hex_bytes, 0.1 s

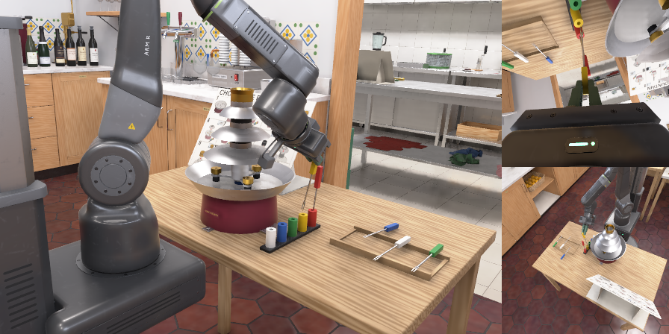R 150 263 969, 43 61 67, -73 -21 65, 10. Base. Camera 1219, 1 29 96, 100 -3 0

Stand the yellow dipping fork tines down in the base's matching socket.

800800800800800800FFF800800800
